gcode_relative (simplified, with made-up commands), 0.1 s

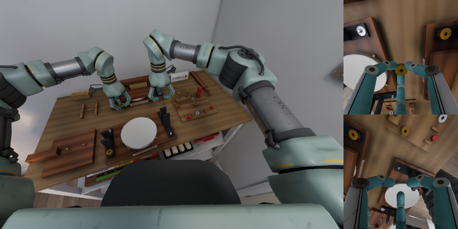R 542 50 162, -1 0 -100, -96 -27 1, 28, tips 0 -22 132, 19 11 132, -19 11 132. L 541 265 111, 0 0 -100, 75 66 0, 21, tips 0 19 146, 15 -9 146, -17 -9 146. Base. Camera 105 2 552, 64 -1 -77, -1 -100 0

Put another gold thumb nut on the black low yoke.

T1 G91 G1 X-0.5 Y0.2 Z0.3 A0.0 B0.0 C0.0 S28.3
T2 G91 G1 X-0.3 Y0.0 Z0.2 A0.0 B0.0 C0.0 S6.5
M100 (base) 0.3 -0.4 1.1
